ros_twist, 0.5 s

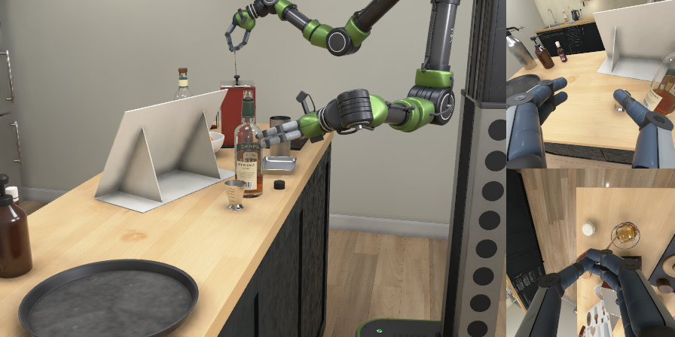R 733 -534 1252, 42 1 -91, -91 -2 -42, 0, tips 0 -4 144, 12 3 146, -12 3 146. L 523 448 1128, 94 0 -33, -9 -96 -26, 68, tips 0 43 145, 12 -42 147, -12 -42 146. Base. Camera 414 1875 1491, 10 -95 -29, -100 -10 -1

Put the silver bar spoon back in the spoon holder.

right_twist: {linear: {x: -0.007, y: -0.002, z: 0.001}, angular: {x: 0.00, y: 0.00, z: 0.00}}
right_gripper: {position: 0.000}
right_thumb: {thumb_x: 0.000, thumb_y: 0.000, thumb_z: 0.000}
right_index: {index_x: 0.000, index_y: 0.000, index_z: 0.000}
right_middle: {middle_x: 0.000, middle_y: 0.000, middle_z: 0.000}
left_twist: {linear: {x: -0.001, y: 0.000, z: 0.000}, angular: {x: 0.00, y: 0.00, z: 0.00}}
left_gripper: {position: 0.068}
left_thumb: {thumb_x: 0.000, thumb_y: 0.000, thumb_z: 0.000}
left_index: {index_x: 0.000, index_y: 0.000, index_z: 0.000}
left_middle: {middle_x: 0.000, middle_y: 0.000, middle_z: 0.000}
cmd_vel: {linear: {x: 0.000, y: 0.000}, angular: {z: 0.000}}
